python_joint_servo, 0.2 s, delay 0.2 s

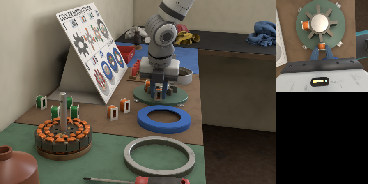R joints 13 39 113 -40 32 121, 523 -184 37, -5 -34 -94, -99 14 0, 22. Torso joints 481. Camera 581 747 382, 1 -94 -34, -100 -2 5
arm.servo_j([0.224, 0.684, 1.979, -0.702, 0.562, 2.106])
arm.gripper.move(0.022)
torso.move(0.481)

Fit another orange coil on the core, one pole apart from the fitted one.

arm.servo_j([0.244, 0.695, 1.971, -0.708, 0.557, 2.101])
arm.gripper.move(0.014)
